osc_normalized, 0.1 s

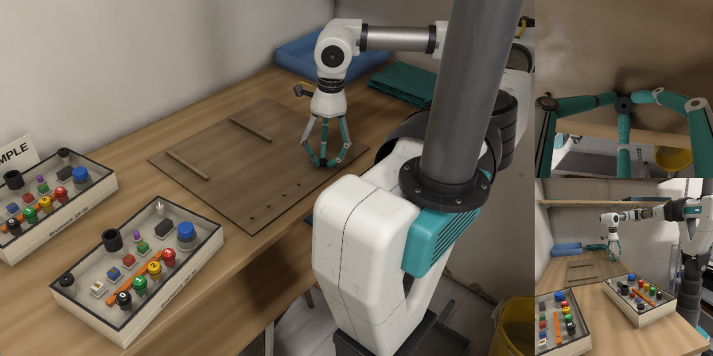R 400 -363 23, 0 0 -100, -35 -94 0, 20, tips 0 -16 200, 15 8 200, -15 9 200. Base. Camera -127 376 711, 54 -55 -64, -71 -70 0

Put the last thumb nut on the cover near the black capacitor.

[0.001, 0.004, 0.015, 0.006, -0.004, 0.014, 0.95, 0.000, 0.017, -0.003, -0.023, -0.013, -0.006, 0.021, -0.011, -0.008, 0.000, 0.000, 0.000]
